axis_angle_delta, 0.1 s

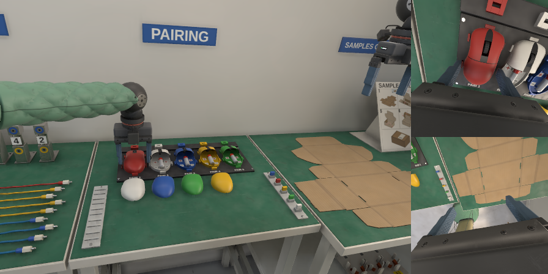R 644 -439 332, 0 0 -100, 0 -100 0, 110. L 871 214 36, -1 0 -100, -2 -100 0, 77. Base. Camera 123 217 494, 85 -27 -45, -26 -96 8

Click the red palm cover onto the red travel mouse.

right position: 0.0 0.0 0.0; rotation: -0.99 -0.16 -0.05 0.1
left position: 0.0 0.1 0.1; rotation: -0.99 -0.02 0.16 0.1
base: 0.0 0.0 0.0
